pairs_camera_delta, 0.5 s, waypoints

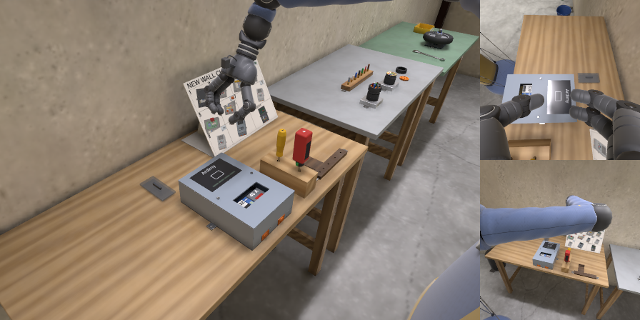R -50 -126 993, -37 90 22, -72 -43 55, 42, tips 0 -38 164, 15 26 160, -15 27 160. Base. Camera 790, 2 -80 -60

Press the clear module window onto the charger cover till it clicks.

position x=-81 y=+47 z=+35 rotation rx=+20.7 ry=-14.1 rz=-25.5 grip=-16 thumb thumb_x=+0 thumb_y=+13 thumb_z=-6 index index_x=+0 index_y=-2 index_z=+0 middle middle_x=+0 middle_y=-3 middle_z=+0 | base forward=+0 left=+0 turn_left=+0.0
